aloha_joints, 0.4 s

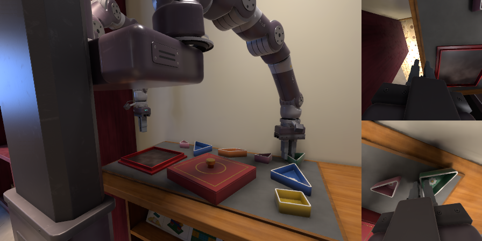R joints 24 86 13 45 1 36 -55, 518 -390 37, 1 1 -100, 50 -87 0, 16. L joints 16 48 33 93 0 6 -36, 393 285 118, 0 0 -100, -33 -95 0, 16. Torso joints 886. Base. Camera -289 -400 300, 83 53 -15, 54 -84 -4
[0.283, 0.831, 0.578, 1.620, 0.006, 0.110, -0.621, 0.17, 0.419, 1.504, 0.227, 0.780, 0.014, 0.627, -0.952, 0.17, 0.886, 0.000, 0.000, 0.000]

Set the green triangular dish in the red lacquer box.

[0.283, 0.832, 0.578, 1.620, 0.005, 0.111, -0.620, 0.17, 0.417, 1.506, 0.225, 0.778, 0.014, 0.629, -0.950, 0.00, 0.886, 0.000, 0.000, 0.000]
